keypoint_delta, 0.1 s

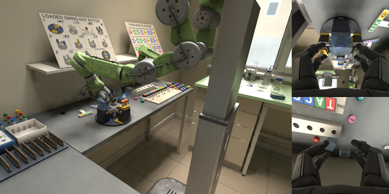R -65 395 1377, -25 96 9, -38 -1 -93, 55, tips 19 -36 146, 18 36 147, -18 35 147, -18 -36 147. L -209 377 923, 29 86 42, -81 -1 58, 76, tips 18 47 146, 18 -46 146, -18 -45 146, -18 47 146. Base. Camera 527, 2 35 94, 100 -7 0

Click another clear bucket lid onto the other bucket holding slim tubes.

R495518507511493522474494532t500500500m500500500r500500500 L500487500496500504503500498t500500500i500500500m500499500r500500500 B500500500
